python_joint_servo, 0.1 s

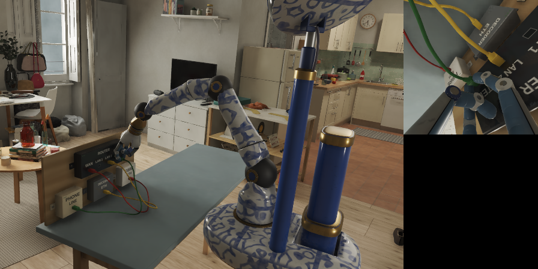R joints 18 33 26 90 -30 37 16, 670 -8 185, 44 -4 -90, 89 11 43, 21, tips 0 29 101, 12 6 146, -13 4 147. Torso joints 512. Base. Camera -215 1099 710, 41 -87 -27, -89 -44 8
arm.servo_j([0.320, 0.579, 0.462, 1.567, -0.515, 0.639, 0.273])
arm.gripper.move(0.021)
arm.move_thumb(0.000, 0.029, 0.101)
arm.move_index(0.012, 0.006, 0.146)
arm.move_middle(-0.013, 0.004, 0.147)
torso.move(0.512)
base.move(0.000, 0.000, 0.000)

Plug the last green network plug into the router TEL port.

arm.servo_j([0.319, 0.581, 0.461, 1.563, -0.517, 0.637, 0.274])
arm.gripper.move(0.032)
arm.move_thumb(0.000, 0.028, 0.102)
arm.move_index(0.019, 0.010, 0.145)
arm.move_middle(-0.021, 0.008, 0.146)
